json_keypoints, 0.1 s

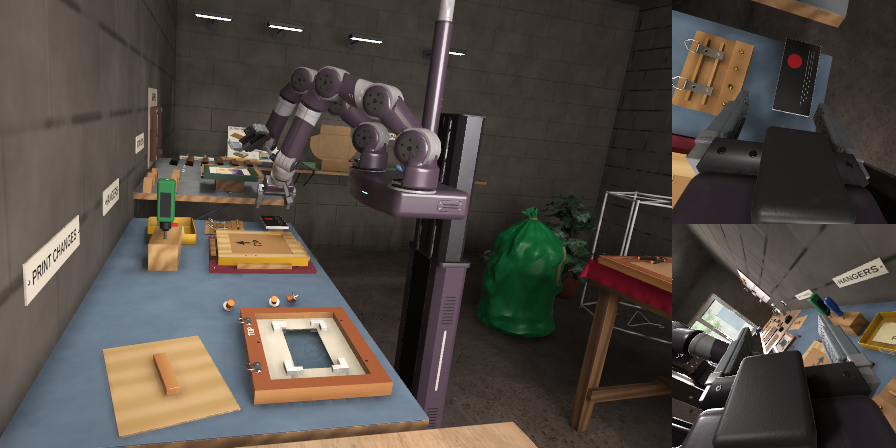R 475 -271 1206, 45 88 11, 73 -30 -62, 93. L 368 -252 989, 5 -65 -76, -100 -8 0, 94. Base. Camera 604 1358 1310, -27 -94 -22, -96 26 10
{"right": {"points": [420.1, -377.1, 1192.9, 433.5, -254.2, 1240.9, 515.9, -287.9, 1171.2]}, "left": {"points": [361.5, -174.1, 1079.9, 311.2, -257.0, 989.0, 424.9, -248.0, 989.5]}, "base": [0.0, 0.0, 0.000]}

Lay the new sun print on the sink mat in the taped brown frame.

{"right": {"points": [419.7, -377.1, 1193.1, 433.1, -254.2, 1241.2, 515.4, -287.9, 1171.4]}, "left": {"points": [355.4, -189.4, 1075.8, 304.3, -270.9, 984.2, 418.0, -263.0, 984.6]}}
